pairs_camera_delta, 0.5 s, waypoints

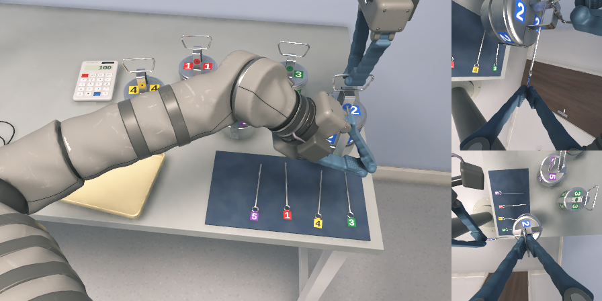R 220 -126 639, -1 62 79, -1 -79 62, 0. L 220 22 598, 76 40 51, 65 -47 -59, 0. Camera 1490, 1 -62 -79

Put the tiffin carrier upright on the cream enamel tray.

R: position x=+0 y=-1 z=-1 | L: position x=+0 y=-15 z=+14
